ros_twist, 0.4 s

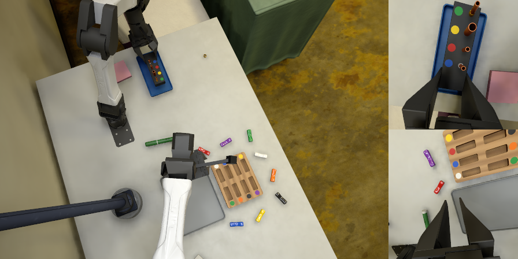R 290 12 116, 23 9 -97, -7 -99 -11, 23. L 255 462 50, 1 -37 -93, -100 0 -1, 40. Camera 198 -125 1061, 10 26 -96, 93 -38 0

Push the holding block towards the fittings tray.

right_twist: {linear: {x: 0.000, y: 0.000, z: 0.000}, angular: {x: 0.00, y: 0.00, z: 0.00}}
right_gripper: {position: 0.023}
left_twist: {linear: {x: -0.003, y: 0.002, z: -0.014}, angular: {x: 0.00, y: 0.00, z: 0.01}}
left_gripper: {position: 0.030}
